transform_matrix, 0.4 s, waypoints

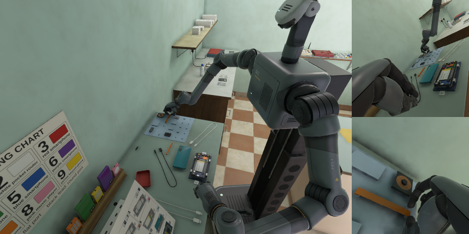R 533 -488 832, 6 -3 -100, 84 -54 7, 5, tips 17 31 107, 25 61 109, 6 43 75, -13 40 66. L 408 284 981, 7 -43 -90, -34 84 -43, 0, tips 16 -41 123, 24 -52 125, 6 -51 124, -13 -52 121. Base. Camera 530 687 1687, -3 -80 -60, -100 6 -3
right matrix: 0.543 0.838 0.063 0.533 0.840 -0.542 -0.031 -0.488 0.008 0.070 -0.998 0.832; gripper: 0.005; thumb: 0.017 0.031 0.107; index: 0.025 0.061 0.109; middle: 0.006 0.043 0.075; ring: -0.013 0.040 0.066
left matrix: -0.938 -0.338 0.075 0.408 -0.336 0.838 -0.430 0.284 0.083 -0.429 -0.900 0.981; gripper: 0.000; thumb: 0.016 -0.041 0.123; index: 0.024 -0.052 0.125; middle: 0.006 -0.051 0.124; ring: -0.013 -0.052 0.121
base: 0.000 0.000 0.000

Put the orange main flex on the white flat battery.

right matrix: 0.542 0.838 0.063 0.533 0.840 -0.541 -0.032 -0.488 0.007 0.070 -0.998 0.831; thumb: 0.017 0.030 0.108; middle: 0.006 0.044 0.074
left matrix: -0.940 -0.331 0.079 0.408 -0.332 0.838 -0.433 0.284 0.077 -0.433 -0.898 0.981; thumb: 0.017 -0.044 0.123; index: 0.024 -0.050 0.124; middle: 0.006 -0.050 0.124
